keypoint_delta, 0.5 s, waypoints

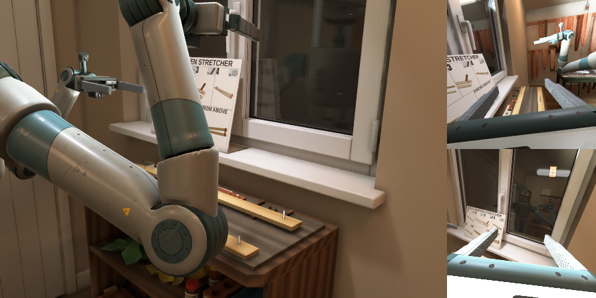R 0 -26 834, 42 13 90, 90 0 -43, 128. L -306 133 1221, 83 7 -56, -55 -7 -83, 128. Base. Camera 453, 0 25 97, 100 -1 0

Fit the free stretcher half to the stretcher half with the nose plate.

R507553559490526492488511510 L483527500514517507495534517 B500500500
